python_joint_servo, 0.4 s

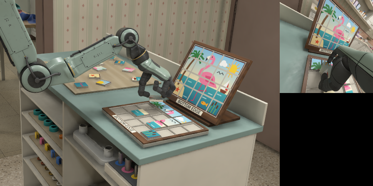R joints -15 15 101 -12 -82 18, 650 133 57, -1 0 -100, 100 -8 -1, 27, tips 22 25 129, 23 88 131, 8 54 76, -14 51 68. Torso joints 697. Base. Camera 376 -1286 611, 14 93 -35, 99 -12 7
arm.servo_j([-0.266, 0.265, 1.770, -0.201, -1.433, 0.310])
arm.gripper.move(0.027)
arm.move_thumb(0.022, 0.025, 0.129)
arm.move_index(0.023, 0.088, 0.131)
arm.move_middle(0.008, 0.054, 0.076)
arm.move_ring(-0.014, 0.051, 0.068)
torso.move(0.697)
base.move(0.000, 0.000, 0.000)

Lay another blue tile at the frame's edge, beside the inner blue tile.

arm.servo_j([0.054, 0.312, 1.688, 0.159, -1.380, -0.250])
arm.gripper.move(0.012)
arm.move_thumb(0.023, 0.035, 0.126)
arm.move_index(0.024, 0.077, 0.127)
arm.move_middle(0.008, 0.053, 0.077)
arm.move_ring(-0.014, 0.050, 0.068)
